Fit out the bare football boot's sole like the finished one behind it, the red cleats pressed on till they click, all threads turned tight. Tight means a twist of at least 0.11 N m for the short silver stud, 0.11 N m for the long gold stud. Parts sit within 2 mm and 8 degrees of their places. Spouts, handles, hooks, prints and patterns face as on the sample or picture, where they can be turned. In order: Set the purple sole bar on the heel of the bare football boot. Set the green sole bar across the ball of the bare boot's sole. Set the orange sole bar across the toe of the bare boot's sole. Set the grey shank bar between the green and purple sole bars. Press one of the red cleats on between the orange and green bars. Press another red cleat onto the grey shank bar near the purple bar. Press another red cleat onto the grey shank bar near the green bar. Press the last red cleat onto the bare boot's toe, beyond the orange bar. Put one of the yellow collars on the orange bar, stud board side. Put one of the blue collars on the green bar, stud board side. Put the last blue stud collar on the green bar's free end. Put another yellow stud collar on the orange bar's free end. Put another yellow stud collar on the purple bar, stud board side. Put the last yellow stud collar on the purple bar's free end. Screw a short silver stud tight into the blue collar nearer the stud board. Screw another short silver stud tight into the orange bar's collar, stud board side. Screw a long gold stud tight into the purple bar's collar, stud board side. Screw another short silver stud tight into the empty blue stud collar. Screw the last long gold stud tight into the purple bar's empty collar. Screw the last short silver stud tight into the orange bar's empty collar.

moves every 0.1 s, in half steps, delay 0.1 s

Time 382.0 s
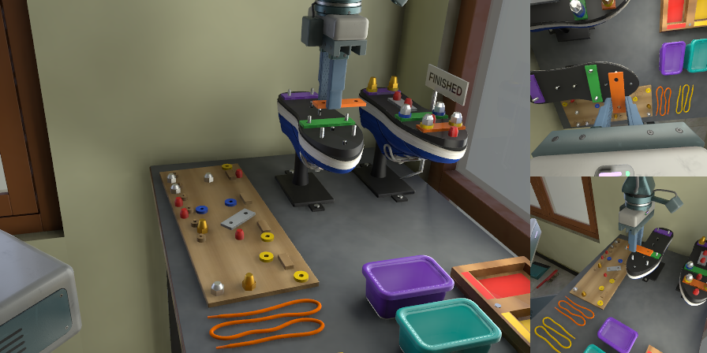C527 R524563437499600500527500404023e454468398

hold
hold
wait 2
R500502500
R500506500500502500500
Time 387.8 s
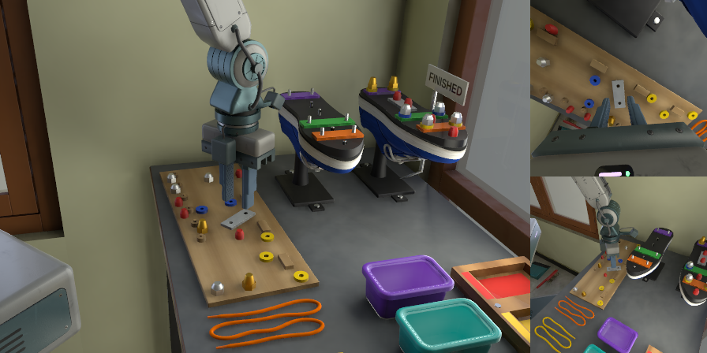C527 R490608441500600500581500442031e455475408

R500528500
R500526500
R500518500
R500512500
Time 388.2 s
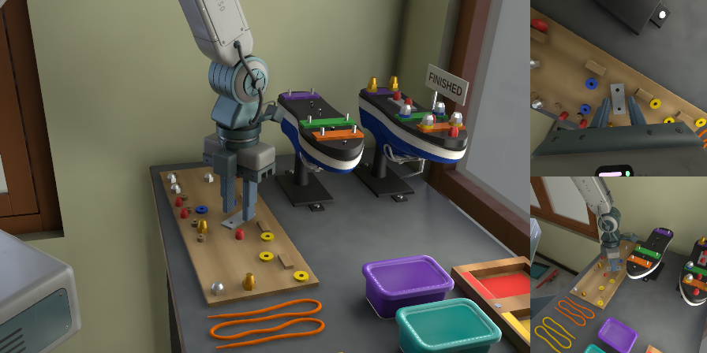C527 R491614441500600500581500442031e458479410

hold
R500502500
R500500500500500500469
hold
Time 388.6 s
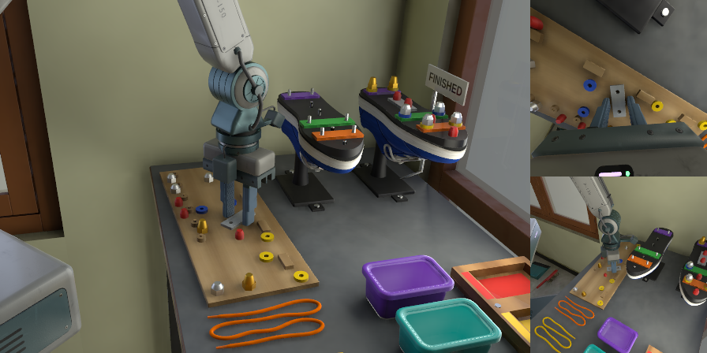C527 R491616441500600500581500442031e459480411

hold
hold
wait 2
R500490500
R500478500
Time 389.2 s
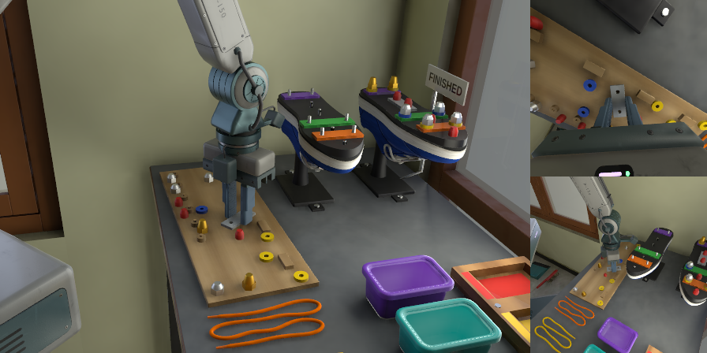C527 R491615441500600500581500442023e459480411

R500460500500494500500
R503446503500484500500
R508428506499476501500
R515414511499468501500
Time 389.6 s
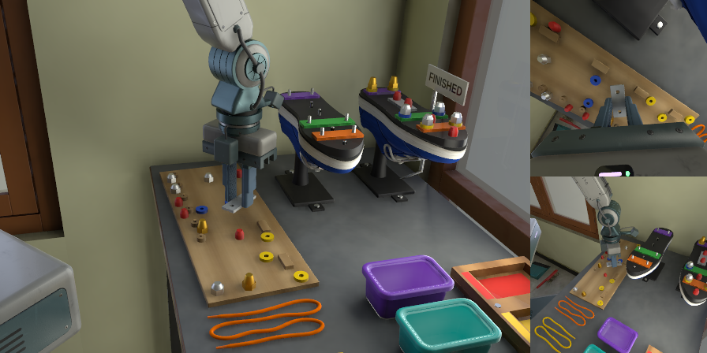C527 R491606441500600500586500448023e456475407

R524408518500464500500
R533410524500464500500
R539416532499464499500
R543420536499464499500
